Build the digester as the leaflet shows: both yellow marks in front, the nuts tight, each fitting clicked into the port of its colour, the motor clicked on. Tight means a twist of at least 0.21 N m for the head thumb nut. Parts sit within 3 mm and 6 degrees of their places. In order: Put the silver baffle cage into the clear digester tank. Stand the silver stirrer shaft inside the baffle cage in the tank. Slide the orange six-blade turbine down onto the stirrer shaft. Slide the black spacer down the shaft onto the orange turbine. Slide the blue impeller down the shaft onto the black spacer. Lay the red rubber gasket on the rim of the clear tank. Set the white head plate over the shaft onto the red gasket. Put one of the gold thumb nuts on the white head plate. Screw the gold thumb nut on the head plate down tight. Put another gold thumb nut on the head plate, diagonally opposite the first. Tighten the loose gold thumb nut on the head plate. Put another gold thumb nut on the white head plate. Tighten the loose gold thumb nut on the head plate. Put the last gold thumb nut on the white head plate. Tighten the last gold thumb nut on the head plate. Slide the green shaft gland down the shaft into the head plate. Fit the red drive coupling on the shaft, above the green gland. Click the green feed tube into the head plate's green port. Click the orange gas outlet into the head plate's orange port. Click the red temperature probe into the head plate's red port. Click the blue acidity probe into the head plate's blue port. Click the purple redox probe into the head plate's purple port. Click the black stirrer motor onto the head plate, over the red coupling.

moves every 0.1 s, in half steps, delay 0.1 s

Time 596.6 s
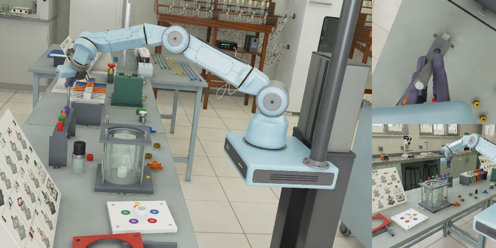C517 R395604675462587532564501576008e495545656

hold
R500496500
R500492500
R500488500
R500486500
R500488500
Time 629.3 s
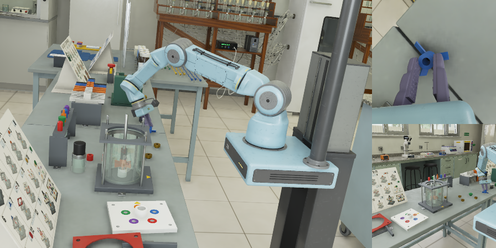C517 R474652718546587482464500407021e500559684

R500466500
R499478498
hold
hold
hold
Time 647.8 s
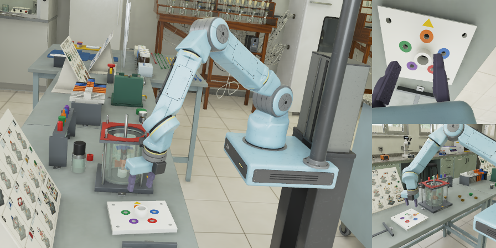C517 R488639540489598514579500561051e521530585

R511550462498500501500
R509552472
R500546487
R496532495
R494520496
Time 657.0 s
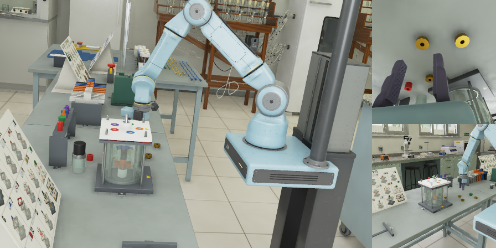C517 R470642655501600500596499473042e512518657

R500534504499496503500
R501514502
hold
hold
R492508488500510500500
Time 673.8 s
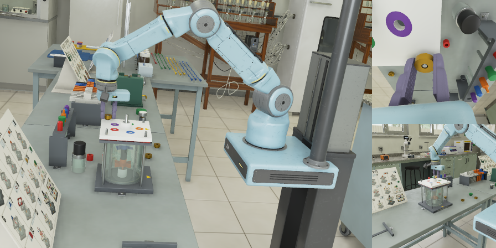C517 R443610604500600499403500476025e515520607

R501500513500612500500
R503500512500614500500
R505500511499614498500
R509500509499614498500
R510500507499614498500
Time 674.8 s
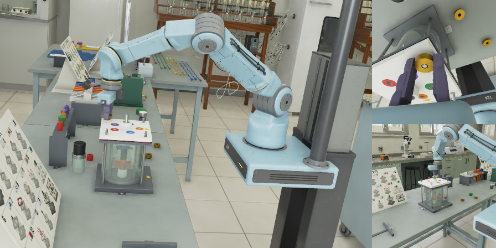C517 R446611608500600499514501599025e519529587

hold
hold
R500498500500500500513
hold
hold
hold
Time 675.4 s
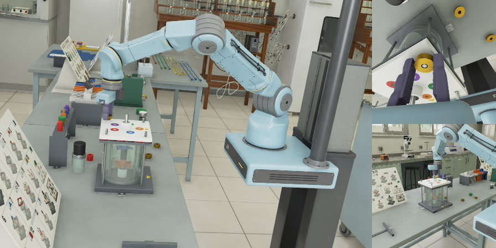C517 R446610608500600499519501598031e520529586

R500502500500498500500
R500502504500490500500
R498502510500478500500
R494500507500454500500
R489498501500428500500
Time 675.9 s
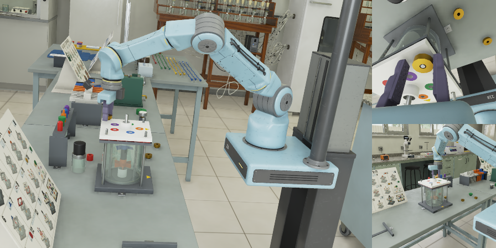C517 R446611609500600499510501599038e519529588

R486500498500408500500
R485500496500394500500
R487498491500390500500
R490500487500388500500
R491500485500386500500
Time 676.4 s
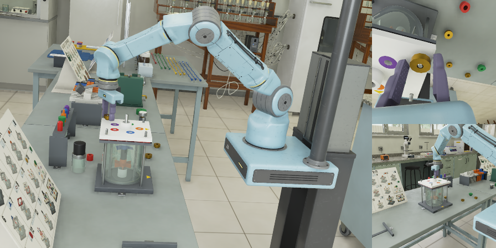C517 R443610608500600499430501572038e516524598

R493500485500388500500
R499498483500386500500
R501498484500386500500
R506500484500388500500
R508502485500386500500
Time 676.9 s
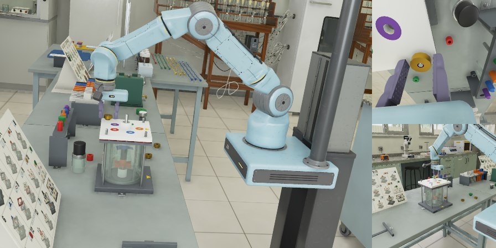C517 R442610604500600499404500472038e514521607

R512500488498388501500
R515500491500388500500
R515500493501388502500
R515498495500388500500
R518500501500386500500
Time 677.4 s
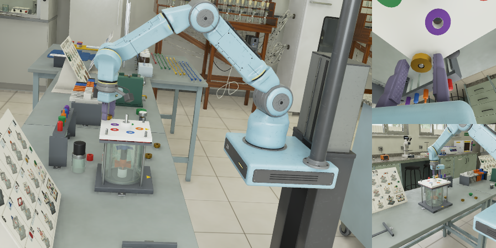C517 R445610601500600499479499402038e514517616

R516500506500386500500
R515500508500388500500
R511500510498388501500
R510500513498388501500
R508500516500388500500
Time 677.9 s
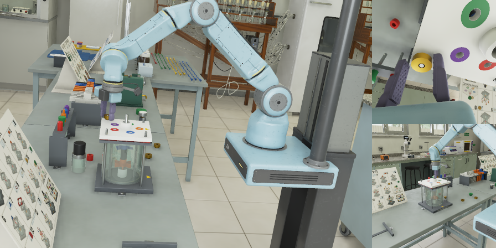C517 R449610602500600499577499436038e514515627

R505500515501390502500
R500500515500394500500
R496500515500394500500
R493502514500392500500
R492500512500396500500
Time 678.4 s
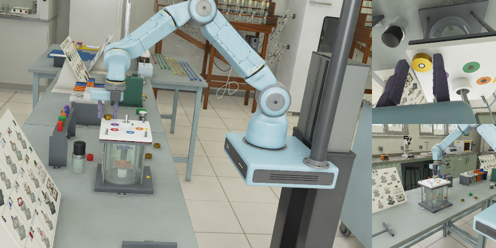C517 R449610606500600499594500534038e512516638

R490500511500396500500
R488500508498406501500
R489500505500424500500
R491500500500448500500
R495502494500472500479
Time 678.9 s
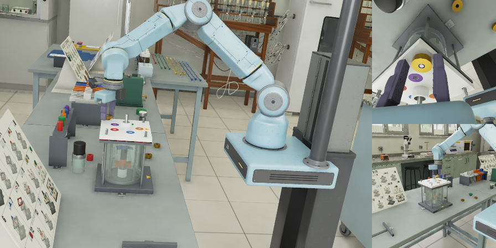C517 R447610609500600499532501595038e509519646

R497500495500488500500
hold
R499500498
hold
hold
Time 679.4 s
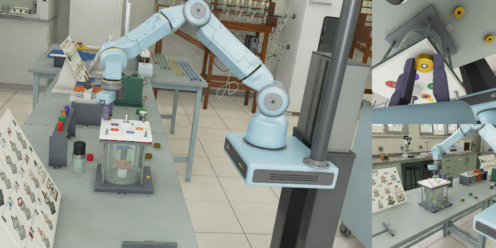C517 R446610608500600499518501598025e508520646

hold
R502500499500518500500
R504500498500540500500
R506502495500566500500
R508502494500590500500
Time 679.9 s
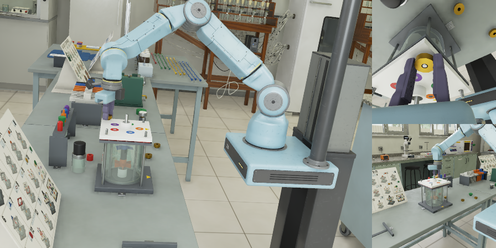C517 R447610608500600499532501595025e509520645

R507502492500602500500
R507502490500604500500
R504502489500606500500
R503502488500610500500
R499502487500610500500
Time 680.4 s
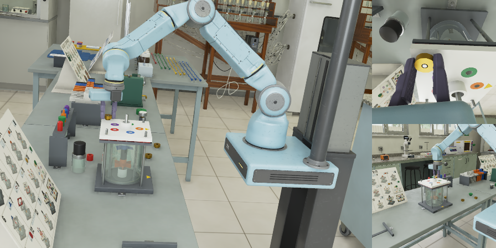C517 R449610606500600499595500530025e511516637

R496502486500610500500
R494502487500608500500
R490502489500610500500
R490502492500610500500
R488502492499610498500
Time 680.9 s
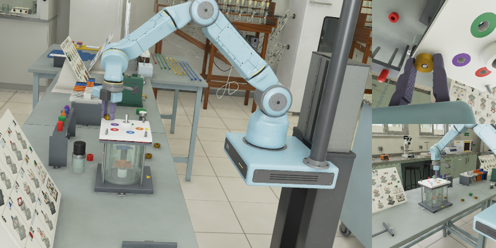C517 R448610603500600499574500432025e514515626

R487502495499610498500
R486502498500608500500
R485502500500610500500
R486502504500612500500
R487502506499610498500
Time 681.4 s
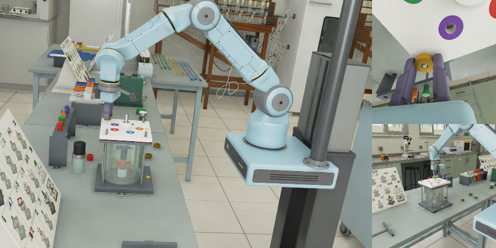C517 R445610602500600499479499402025e514517616

R488502508499608498500
R490502511500610500500
R492502512500612500500
R495502513500610500500e502510475
R498502514500610500500
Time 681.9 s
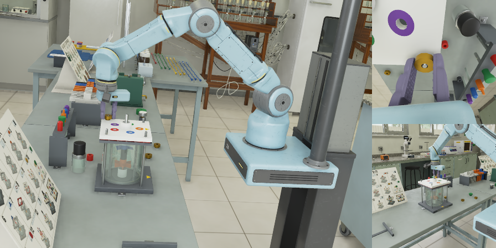C517 R443610604500600499405500470025e515520607

R500502513500610500500
R504502514499610498500
R506502513499610498500
R507502510499610498500
R510502508499612498500
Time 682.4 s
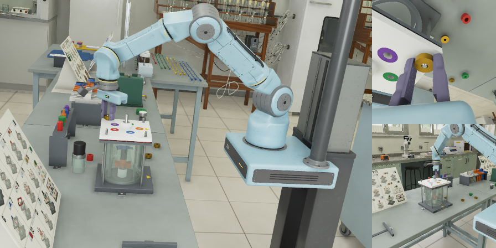C517 R443611607500600499426501567025e517523599

R511502506499612498500
R511502504499598498500
R507502501499574498500
R504502500500548500500
hold
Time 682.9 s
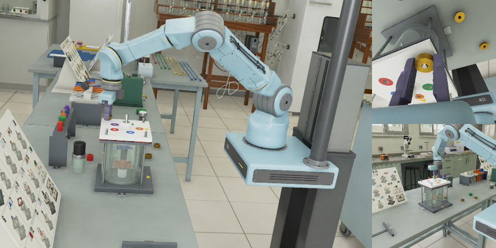C517 R446611608500600499509501600025e519528588

R500502500500504500500
hold
hold
R500502500500500500513
hold
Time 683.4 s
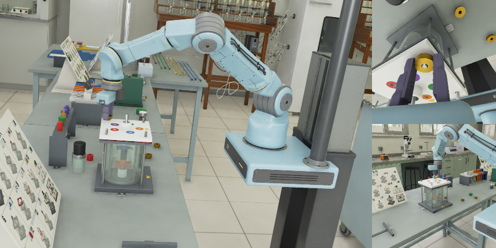C517 R446611608500600499519501598025e519529587

R500500500
hold
R499500503500496500500
R499498507500488500500
R497498508500474500500
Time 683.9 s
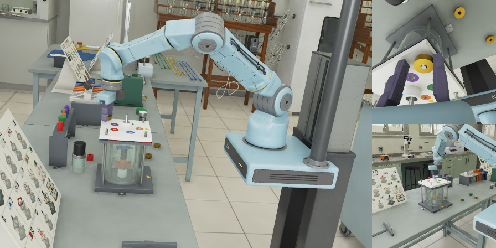C517 R446611608500600499516501599038e519529587

R495500504500460500500
R492500502500446500500
R490500498500434500500
R490500498500432500500
R492500497500444500500
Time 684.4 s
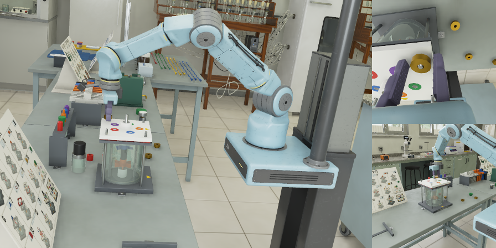C517 R444611609500600499469501595038e517526593

R496500495500460500500
R501500493500476500500
R504500494500488500479
hold
hold
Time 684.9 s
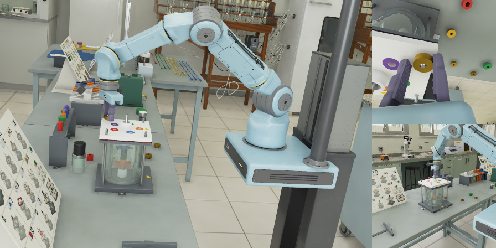C517 R444611608500600499444501583029e517524596

R498500501
hold
hold
R498500501500510500500
R501500502500528500500
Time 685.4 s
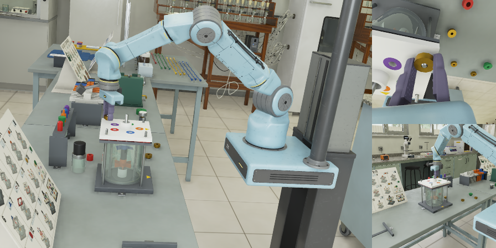C517 R444611607500600499444501583025e517524596

R503500503500544500500
R503500503500552500500
R503500503500550500500
R503500501500544500500
R503500501500536500500
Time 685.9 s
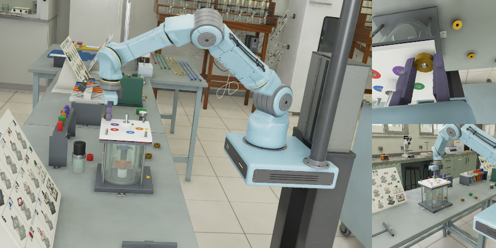C517 R445611608500600499480501598025e518526592

R501500502500528500500
R501500502500518500500
hold
hold
R500500500500504500510
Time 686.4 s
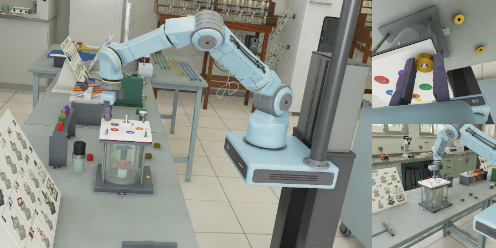C517 R446611608500600499496501600025e519527590

R500500500500504500509
hold
hold
R500498500
R499486503
R501474506
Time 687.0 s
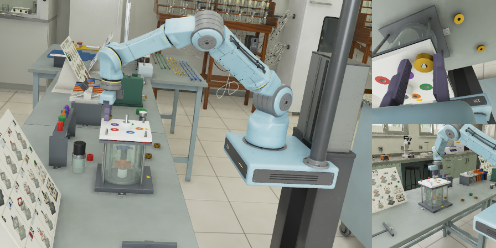C517 R446611608500600499498501600034e519527590

R505468511500496500500
R512470516500492500509
R532488545500484500500
R553506572500476500500
R567520592502470499500
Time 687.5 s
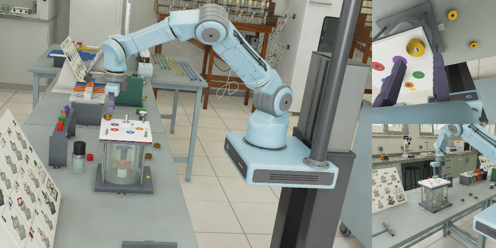C517 R449604613499600499491501600043e522521593

R573530601501466497500
R570548598499466498500
R564568590500466500500
R552592569502470499500
R537608551502474499500
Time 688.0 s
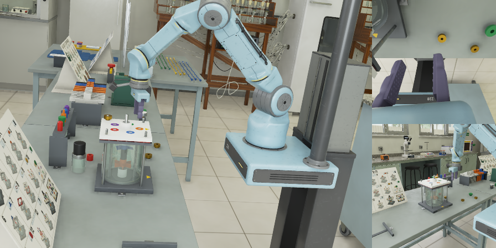C517 R468616639500600499461501592043e522512608

R522616534500480500500
R515612522500484500500
R509588509500488500500
R503556501500494500500
R500524500
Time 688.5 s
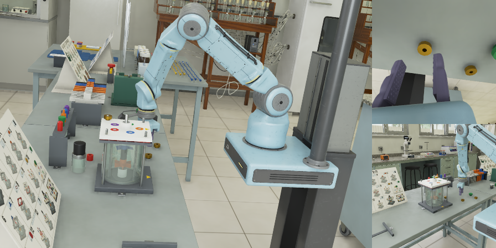C517 R474645648500600500445501583043e507524619

R500508500
R500500500
hold
R500502500
R510510502500498500500
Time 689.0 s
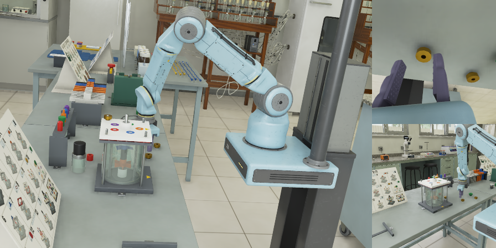C517 R474648648500600500444500583043e505527620

R518520505
R518530505500498500500
R513536500498498501500
R507530497
R505520496
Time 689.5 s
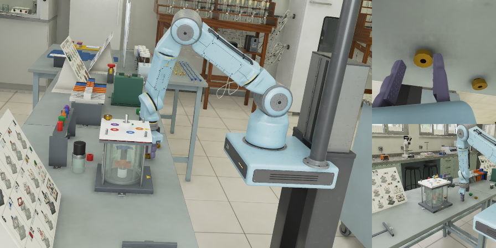C517 R478655648500600499443501582043e503529624

R503510497
hold
hold
R500498500500500500474
hold
R500500500
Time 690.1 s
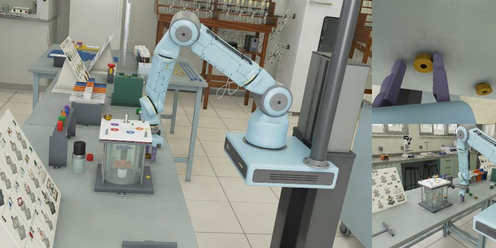C517 R479657648500600499443501582043e502531626

hold
hold
hold
R500498500
R500488500
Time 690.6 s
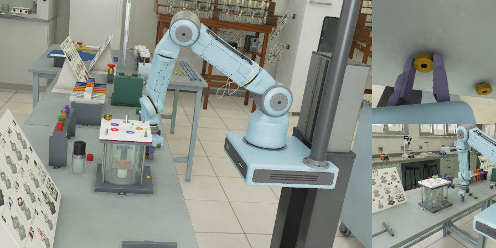C517 R479657647500600499443501582026e502530626

R500476500
R501468497
R502466499
R500478500
hold
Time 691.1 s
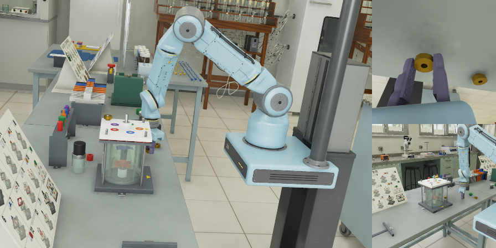C517 R479651647500600499443501582026e505526623

hold
hold
R500480500500488500500
R501460497500470500500
R501436493500446500500
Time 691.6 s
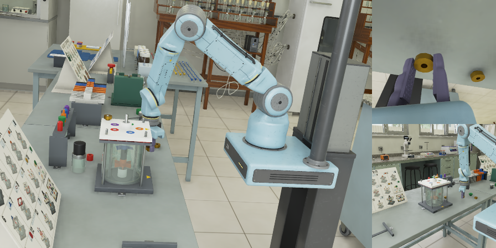C517 R478648647500600499440501580026e507524623

R499422489500428500500
R501418484499416498500
R501428479501412497500
R500438476502412499500
R501446473500414500500
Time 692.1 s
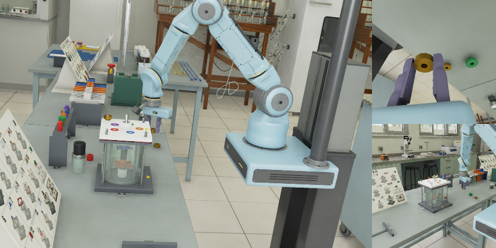C517 R479629644501600499403501523026e519509623

R500450471500412500500
R500454471500412500500
R501460469499412498500
R500464467500412500500
R500466467500414500500
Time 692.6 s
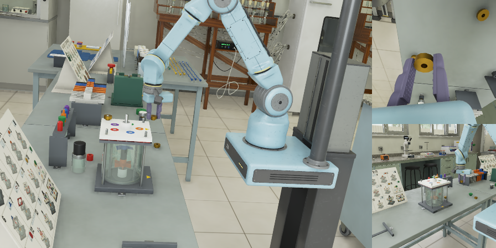C517 R479615636501600500418501443026e530501627

R502468466500414500500
R501470464500414500500
R501470464500412500500
R501472464500414500500
R501476464500414500500
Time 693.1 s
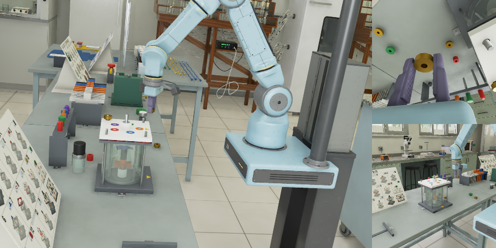C517 R479606626500600501488501401026e536496630

R500478462500412500500
R501478464500414500500
R500482462500412500500
R500486462500412500500
R501488460500414500500
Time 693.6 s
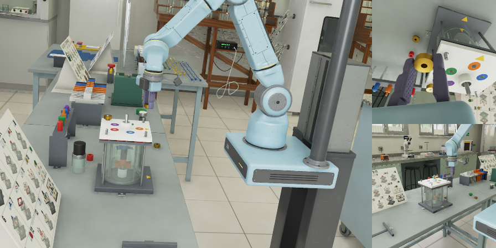C517 R479600616499600501566501425026e538494633

R501488460500414500500
R501492460500414500500
R501494460499412498500
R500496458499412498500
R499498456500412500500
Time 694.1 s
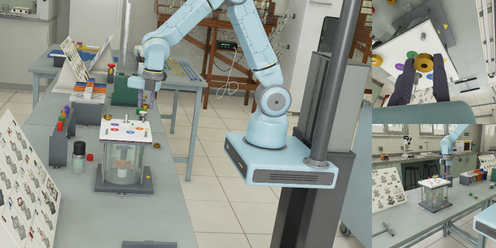C517 R479597605499600500600501498026e537495634

R501502455500412500500
R501504455500412500500
R501506455500414500500
R501508455500414500500
R501510455500412500500
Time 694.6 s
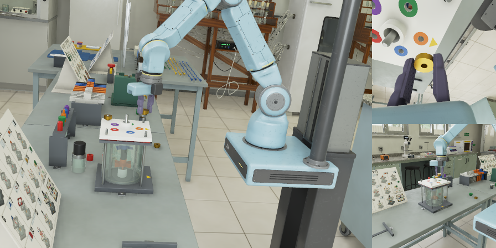C517 R479598593499600500568501574026e532498634

R501510455499412498500
R501510455499412498500
R501508455500416500500
R501508464500432500500
R501506473500450500500
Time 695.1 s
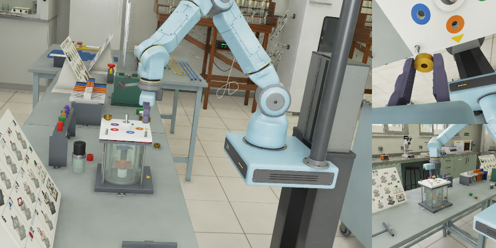C517 R480600580500600499492501600026e524504634

R500502487499474498500
hold
hold
hold
R500512500
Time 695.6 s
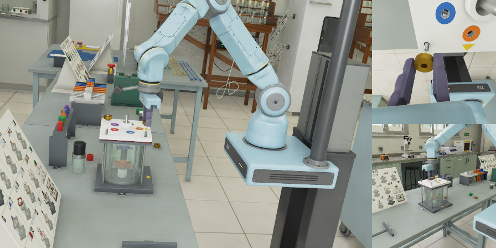C517 R480601577500600499469501595026e521507633

R501522502
R500522500
R500518500
R500514500
R500512500
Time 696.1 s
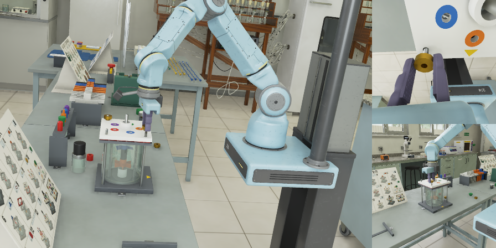C517 R480605577500600499469501595026e519508633

hold
hold
hold
R500504500
R500510500501500502500
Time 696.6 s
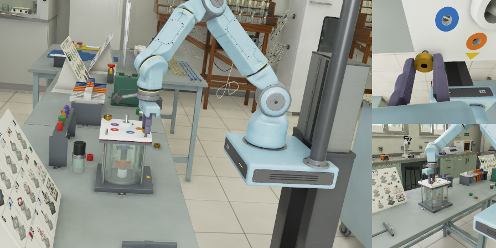C517 R480607577500600499469501595026e518509632

R500512500
R500508500
hold
R500502500500506500500
R503502501500526500500
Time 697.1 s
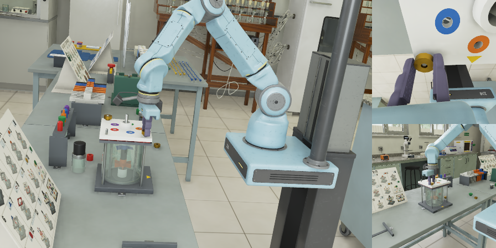C517 R480609577500600499470501595026e518510632

R505500502500548500500
R509500500500576500500
R511500499500596500500
R512500497500606500500
R511500495500610500500
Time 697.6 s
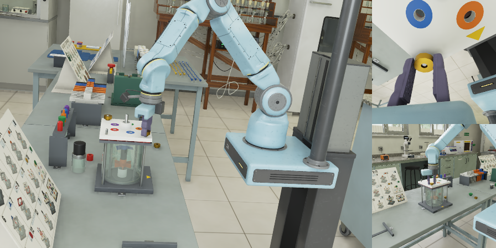C517 R482609577500600499534501594026e521507628

R509500491498610501500
R508500490498612501500
R505498487500610500500
R502498486500610500500
R500498487498612501500
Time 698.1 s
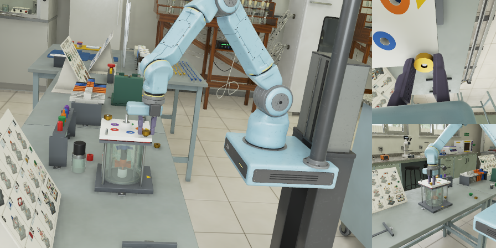C517 R484609574500600500598500518026e528504618

R496498486498616501500
R493498485500616500500
R490498487500616500500
R489498490500616500500
R485498492500616500500
